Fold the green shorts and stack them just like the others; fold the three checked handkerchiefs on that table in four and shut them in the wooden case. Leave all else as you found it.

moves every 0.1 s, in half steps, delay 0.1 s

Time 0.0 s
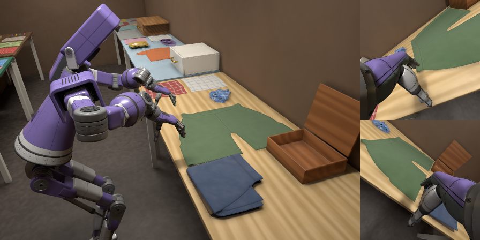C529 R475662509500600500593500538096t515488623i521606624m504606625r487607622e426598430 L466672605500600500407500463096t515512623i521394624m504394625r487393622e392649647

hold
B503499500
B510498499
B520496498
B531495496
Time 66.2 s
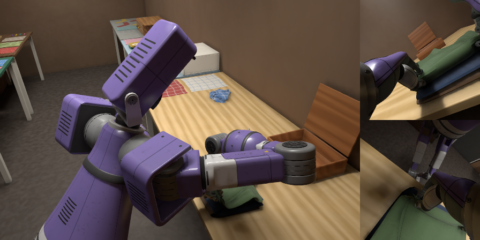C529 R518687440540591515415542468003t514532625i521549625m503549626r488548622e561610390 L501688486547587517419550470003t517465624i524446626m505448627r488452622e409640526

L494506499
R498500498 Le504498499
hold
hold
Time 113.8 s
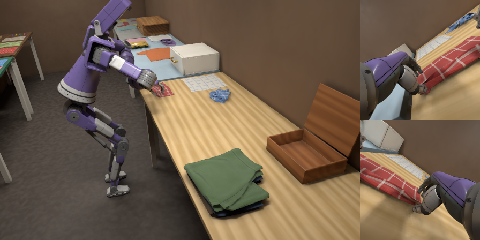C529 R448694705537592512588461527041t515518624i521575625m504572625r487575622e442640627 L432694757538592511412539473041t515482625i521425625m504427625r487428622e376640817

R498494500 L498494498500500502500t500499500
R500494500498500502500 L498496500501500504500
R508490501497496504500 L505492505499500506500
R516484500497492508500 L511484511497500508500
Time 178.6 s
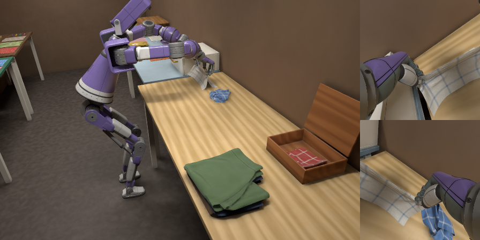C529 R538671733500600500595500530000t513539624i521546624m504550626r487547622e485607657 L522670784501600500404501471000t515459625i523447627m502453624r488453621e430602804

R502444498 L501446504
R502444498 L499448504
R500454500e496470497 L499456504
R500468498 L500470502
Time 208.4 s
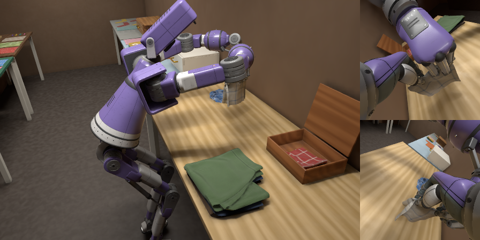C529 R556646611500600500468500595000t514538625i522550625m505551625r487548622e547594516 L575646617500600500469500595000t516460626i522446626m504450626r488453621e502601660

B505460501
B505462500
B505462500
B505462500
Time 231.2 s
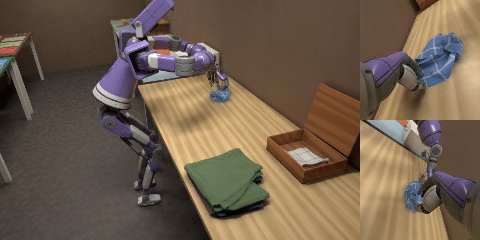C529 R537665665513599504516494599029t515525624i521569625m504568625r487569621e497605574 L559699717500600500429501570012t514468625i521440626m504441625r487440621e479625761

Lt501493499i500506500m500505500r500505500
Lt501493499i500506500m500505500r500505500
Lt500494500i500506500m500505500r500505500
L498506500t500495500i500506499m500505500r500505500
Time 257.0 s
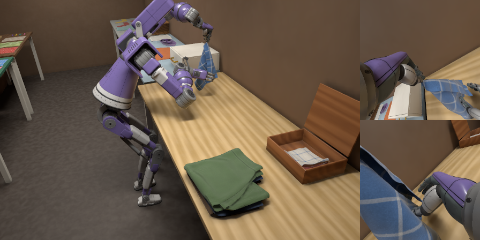C529 R536667703556547568577501436052t515514624i521580625m504581626r488581621e495667616 L535610713500595531414515452000t512453623i521449626m503450625r487454622e472568750

hold
hold
hold
hold
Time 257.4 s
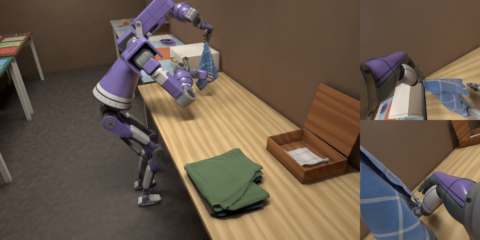C529 R536667703556547568577501436052t515514624i521580625m504581626r488581621e495667616 L535610713500595531414515452000t512453623i521449626m503450625r487454622e472568750

hold
hold
hold
hold
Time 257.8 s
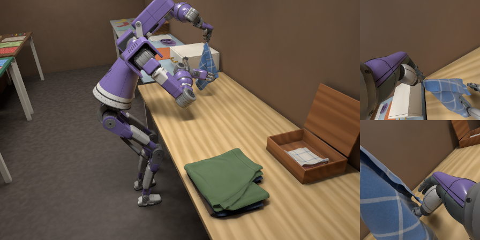C529 R536667703556547568577501436052t515514624i521580625m504581626r488581621e495667616 L535610713500595531414515452000t512453623i521449626m503450625r487454622e472568750

hold
hold
hold
hold
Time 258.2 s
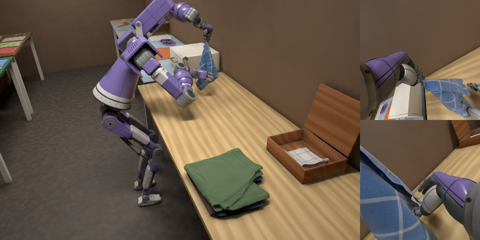C529 R536667703556547568577501436052t515514624i521580625m504581626r488581621e495667616 L535610713500595531414515452000t512453623i521449626m503450625r487454622e472568750

hold
Rt500506500i500495500m500495500r500495500
R502500502
R505502505t500506500i500495500m500495500r500495500
R507502507t500504500i500495500m500495500r500495500
R507502507t500504500i500495500m500495500r500495500
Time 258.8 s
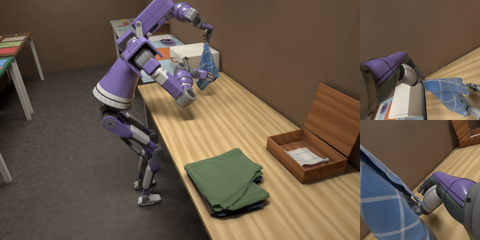C529 R537667704556547568577501436041t515519624i521575626m504575626r488575621e495667617 L535610713500595531414516452000t512453623i521449626m503450625r487454622e472568750

R505502505t500504500i500494500m500494500r500495500
R503500506t500504500i500494500m500494500r500495500
R502500504t499504500i500494500m500494500r500495500
R502500502t499504500i500494500m500494500r500495500
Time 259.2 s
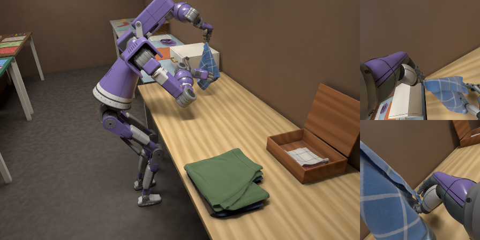C529 R538668705556547568577501436029t516524625i521568626m504568626r488569621e496667618 L535610713500595531414516452000t512453623i521449626m503450625r487454622e472568750

Rt500505500i500494500m500494500r500495500
Rt500505500i500494500m500494500r500495500
Rt500505500i500494500m500494500r500495500
Rt500505500i500494500m500494500r500495500
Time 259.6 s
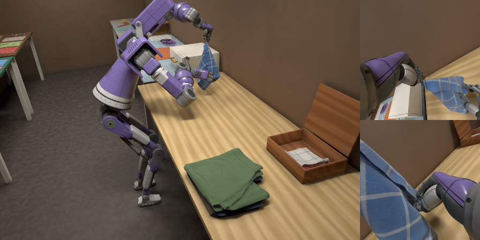C529 R538668705556547568577501436016t515529625i521561626m504561626r488563621e496667618 L535610713500595531414515452000t512453623i521449626m503450625r487454622e472568750

Rt500505500i500494500m500494500r500495500
Rt500505500i500494500m500494500r500495500
Rt500505500i500493500m500494500r500495500
Rt500505500i500493499m500494500r500495500
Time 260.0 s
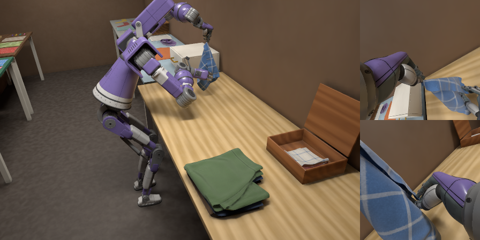C529 R538668705556547568577501436003t515535625i521554626m504553626r488557622e496667618 L535610713500595531414515452000t512453623i521449626m503450625r487454622e472568750

Rt500505499i500494498m500494499r500495500
Rt500506499r500495500
Rt500507500r500495500
Rt501507498i499496499m500498499r500496500
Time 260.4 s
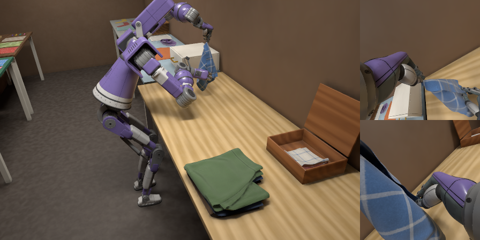C529 R538668705556547568577501436000t515538625i522550625m504548626r488550622e496667618 L535610713500595531414515452000t512453623i521449626m503450625r487454622e472568750

Rt502520492i498488496m501493497
Rt504531484i497481491m501490494
Rt504534482i498480490m501489494
hold
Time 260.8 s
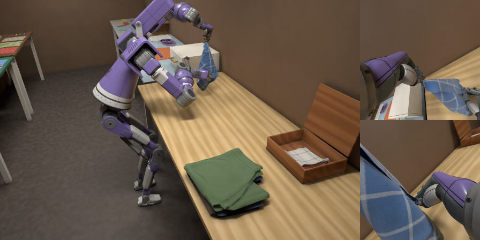C529 R538668705556547568577501436000t515540625i522549625m503546625r488547622e496667618 L535610713500595531414515452000t512453623i521449626m503450625r487454622e472568750

Rt504532483
hold
hold
hold
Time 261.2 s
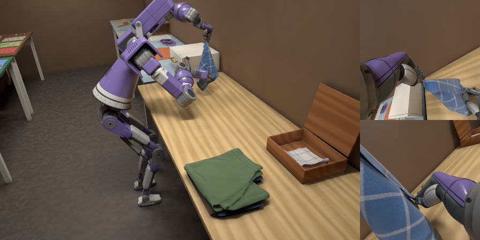C529 R538668705556547568577501436000t515541624i521549625m505546625r488547622e496667618 L535610713500595531414515452000t512453623i521449626m503450625r487454622e472568750

hold
hold
hold
hold
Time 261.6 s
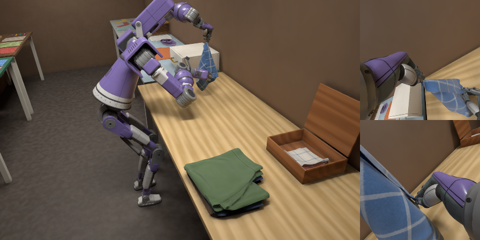C529 R538668705556547568577501436000t515541624i521549625m505546625r488547622e496667618 L535610713500595531414515452000t512453623i521449626m503450625r487454622e472568750

hold
hold
hold
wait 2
R505496489494496499500
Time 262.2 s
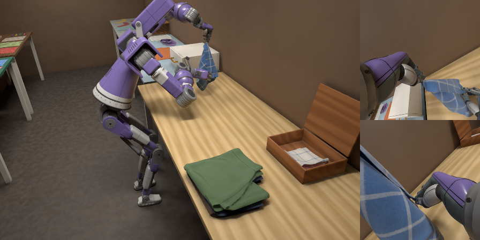C529 R538668705556547568577501436000t515541624i521549625m505546625r488547622e496667618 L535610713500595531414515452000t512453623i521449626m503450625r487454622e472568750

R509492479490492499500 L500500500498502500500
R514486466486490500500 L500500502496504499500
R519480457480486499500t504532484e517462445 L501500504496504497500
R520476455478484499500e519454441 L501502506496504497500
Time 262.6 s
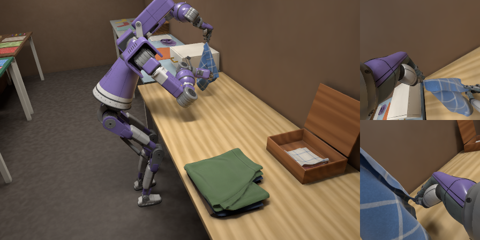C529 R541665698551554567582493443000t515541624i521549625m505546625r488547622e498662609 L535610714502596529413515453000t512453623i521449626m503450625r487454622e471568752

R520474455478484501500e517452441 L499502506496504499500
R519472457478484501500 L499502508496504497500
R517470460478482499500 L501502508496504497500
R518468463478482499500 L501504508496504497500
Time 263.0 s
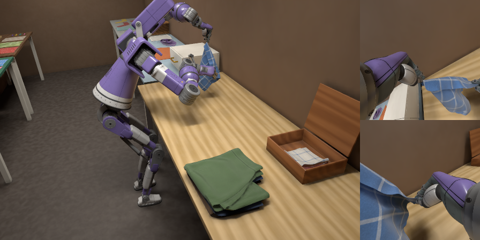C529 R544659688543565563588484456000t515541624i521550625m505547626r488547622e501652597 L535611715504597526412516456000t512453623i521449626m503450625r487454622e469569756

R518468463478484501500 L501504508496506497500
R516466468478484501500 L503504508496506497500
R517466472478484499500 L503506510496504497500
R519464473476484499500e506448471 L504508512496504497500
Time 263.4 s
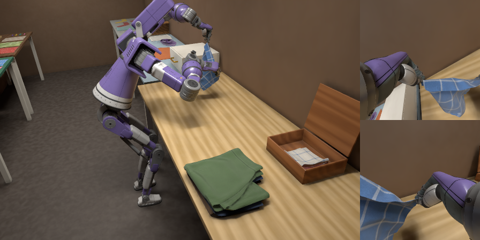C529 R548652681536575555593478471000t514542624i521550625m505547626r488547622e502641588 L535612717508597522410517459000t512451622i521452625m503449626r487454622e468571760

R519462473476482501500 L505510511496506499500i498518491
R519458473478482501500 L506512513496506499500
R519458477478484499500 L506512513496504497500
R518458482478484499500 L506512513495504495500t503503501i500499500m501501499r500496500
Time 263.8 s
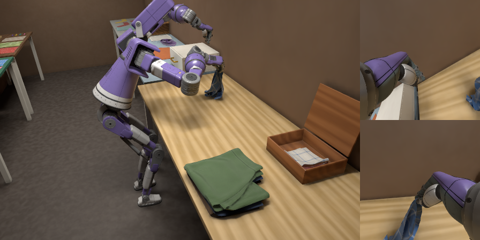C529 R552644675529584545596474487000t514542624i521550625m505548626r488547622e503631584 L537614719511598519409517462000t512451622i521453625m503449626r487454622e466573764

R516458486478482499500 L506514513496506497500i500498500
R513462492478482499500 L506514513496506497500t504495499i499504498m501504498
R512466498478484499500 L506512515496506497500t503488495i499509496m501506497
R510464503476484501500 L504512518494506497500t502494497i500506498m500504498e485510522
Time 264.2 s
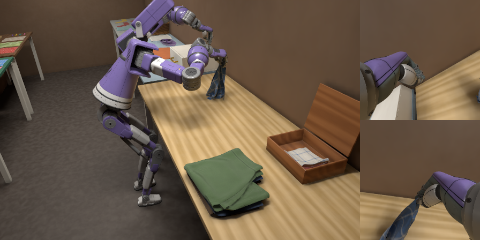C529 R555636672524591534596473505000t514543624i521550625m505548626r488547622e505624585 L538617722514598515408519465000t513451623i522450625m504448626r487450622e465577769

R507464505476484501500 L505514520494504497500t501503500i500501500m500501499
R507464507478484499500 L503514520496504497500
R507466509478482499500e517468522 L503514520496506497500m500501500
R505470511478482499500 L503514522496506497500t501501500i500501500
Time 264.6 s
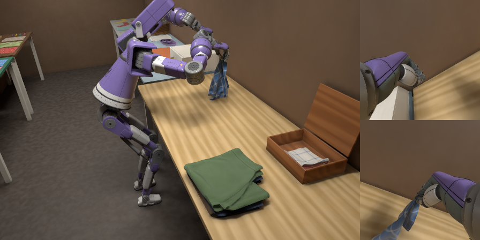C529 R556628673521596520594475522000t514543624i521550625m505548626r488547622e509618590 L539620727517598510407520468000t513453622i522450626m503448626r487450622e461580774

R504472514478484499500 L501514522496506497500
R502478514482488500500 L501512520496504497500
R501486510488492500500 L502508514t501502500i501500500
R501494504494494499500 L501504506498502498500
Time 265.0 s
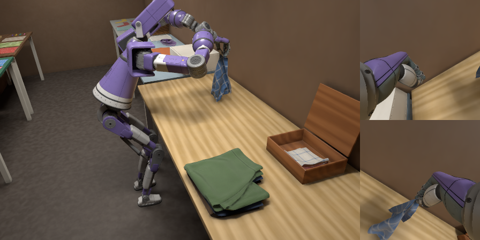C529 R557623676520598508591479534000t514543623i521550625m505548626r488547622e512613595 L540623731520598506407521470000t513454622i523450626m503449626r487450622e458583779

R500498500498498500500 Lt500501500
L500500500500500500500
L500500500
hold
